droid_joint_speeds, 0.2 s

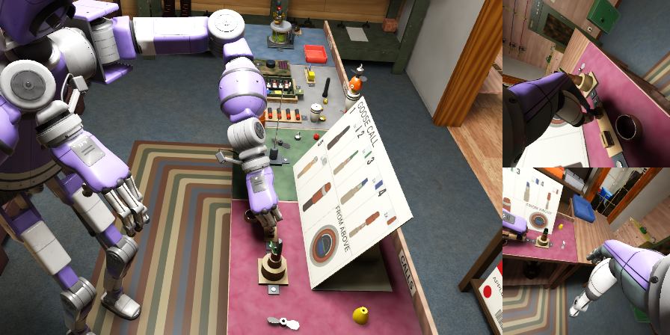R joints 127 57 -69 128 -101 98 -113, 442 -174 287, 0 0 -100, 100 0 0, 96, tips 15 -12 123, 21 106 124, 4 106 125, -13 107 122. L joints 123 42 -121 98 53 -24 17, 609 126 44, 40 16 -90, -51 86 -7, 2, tips 15 -34 124, 16 -58 126, 6 -44 70, -10 -40 62. Torso joints 438. Base. Camera 834 -485 808, -32 67 -67, 87 49 7

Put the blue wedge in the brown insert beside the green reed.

[0.00, 0.00, 0.00, 0.00, 0.00, 0.00, 0.00, 0.00, 0.000, 0.000, 0.000, 0.000, 0.000, 0.000, 0.000, 0.000, 0.000, 0.000, 0.000, 0.000, 0.13, 0.09, 0.12, 0.20, -0.06, -0.19, 0.09, 1.00, 0.005, 0.000, 0.002, 0.000, 0.000, 0.000, 0.000, 0.000, 0.000, 0.000, 0.000, 0.000, 0.000, 0.000, 0.000, 0.00]
